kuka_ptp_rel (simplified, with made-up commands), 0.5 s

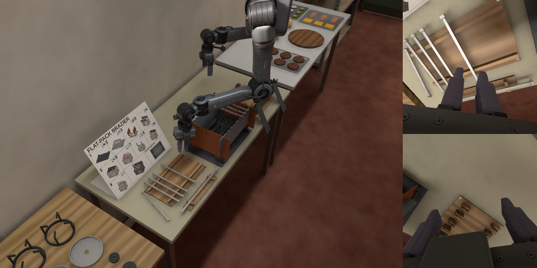R joints -24 7 -16 120 -6 -96 3, 275 -161 233, 0 0 -100, 34 -94 0, 94. L joints -10 2 17 95 16 -77 80, 364 428 160, 10 17 -98, -91 -38 -16, 22. Torso joints 772. Base. Camera 196 1592 1389, 5 -72 -69, -100 -6 0

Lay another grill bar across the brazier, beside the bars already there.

L: PTP_REL {A1 12.19, A2 -5.27, A3 11.64, A4 -24.31, A5 4.80, A6 20.83, A7 18.39}
